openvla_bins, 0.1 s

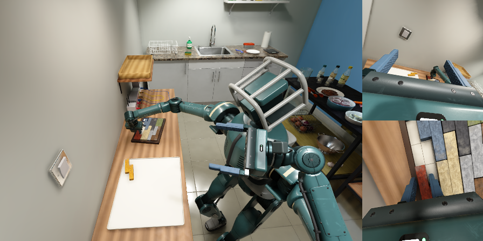R -315 81 1304, 3 50 86, 100 6 -8, 30. L 97 67 484, -96 -12 27, 24 -84 48, 110. Base. Camera 880, 1 -80 -60

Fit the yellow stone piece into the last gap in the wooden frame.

128 125 120 127 127 128 151 128 128 128 128 128 128 255 128 128 128
